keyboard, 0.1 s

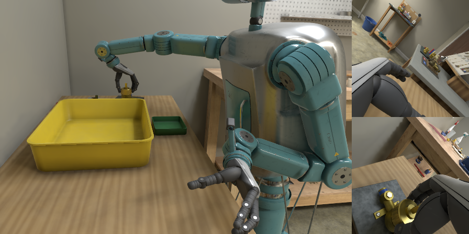R -233 319 1307, 0 100 0, 93 0 37, 45, tips 15 16 124, 21 76 126, 4 77 125. L 85 312 420, -78 13 -61, -62 -17 77, 96, tips 15 12 123, 21 -106 124, 4 -106 125. Base. Camera 390, 1 33 95, 100 -4 0

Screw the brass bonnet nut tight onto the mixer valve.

R> q1 x15 thumb -1 -10 2 index 0 6 1 middle 0 3 1
